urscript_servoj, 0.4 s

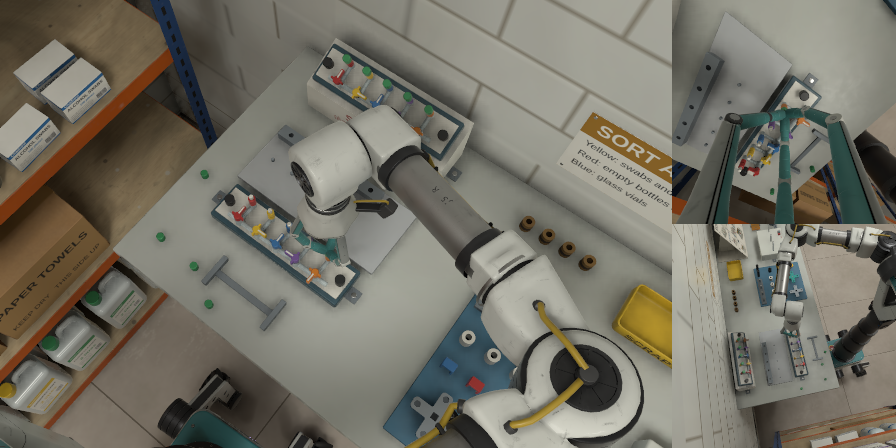R joints 89 34 -102 99 -93 78 66, 472 -60 84, 0 0 -100, -100 -1 0, 0, tips 0 -3 199, 6 4 200, -5 4 200. Torso joints 489. Base. Camera 191 -249 1006, 32 20 -92, 54 -84 0
servoj([1.5620, 0.5883, -1.7720, 1.7335, -1.6178, 1.3648, 1.1439])
rq_move(255)
set_thumb([0.000, -0.003, 0.199])
set_index([0.006, 0.004, 0.200])
set_middle([-0.005, 0.004, 0.200])
set_torso([0.489])
set_base([0.000, 0.000, 0.0000])

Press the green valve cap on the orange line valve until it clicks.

servoj([1.5352, 0.5803, -1.7843, 1.7122, -1.6355, 1.3444, 1.1339])
rq_move(243)
set_thumb([0.000, 0.011, 0.195])
set_index([-0.010, -0.005, 0.193])
set_middle([0.011, -0.006, 0.193])
